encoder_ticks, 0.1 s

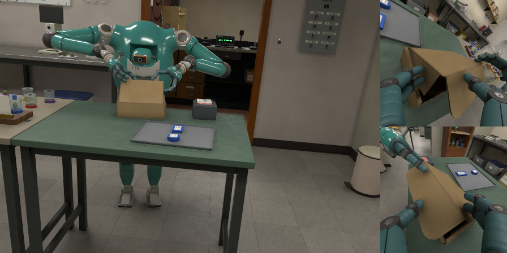R joints 64 73 -61 132 -132 30 -65, 453 -65 989, 49 71 -51, 86 -48 17, 77, tips 0 -47 146, 12 47 147, -12 47 147. L joints 37 58 -30 126 -122 43 -41, 475 87 968, 53 -70 -47, -42 -70 57, 77, tips 0 48 145, 12 -47 146, -12 -46 146. Torso joints 470. Base. Camera 2216 6 1334, -94 14 -32, 12 99 7
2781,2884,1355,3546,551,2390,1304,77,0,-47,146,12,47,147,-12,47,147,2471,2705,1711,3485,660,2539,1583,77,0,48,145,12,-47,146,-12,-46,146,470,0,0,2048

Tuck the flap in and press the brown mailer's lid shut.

2754,2868,1383,3565,486,2430,1354,78,0,-48,146,12,47,147,-12,47,146,2457,2766,1713,3449,848,2433,1430,73,0,45,145,12,-47,146,-12,-44,146,471,0,0,2048
